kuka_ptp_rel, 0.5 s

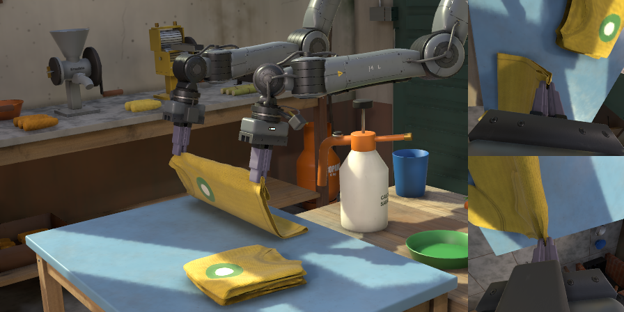R joints 21 0 1 71 -3 -79 -92, 600 -242 930, 23 1 -97, 97 7 23, 4. L joints 24 1 -23 70 -20 -79 -44, 575 93 928, 23 2 -97, 97 7 23, 4. Torso joints 614. Base. Camera 1320 1324 1337, -47 -85 -24, -86 50 -6

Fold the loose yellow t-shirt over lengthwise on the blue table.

R: PTP_REL {A1 7.48, A2 0.21, A3 -0.75, A4 -15.56, A5 0.09, A6 9.48, A7 0.57}
R: GRIP(5.9)
L: PTP_REL {A1 7.37, A2 -0.86, A3 -2.90, A4 -15.07, A5 2.92, A6 9.49, A7 -1.20}
L: GRIP(5.9)
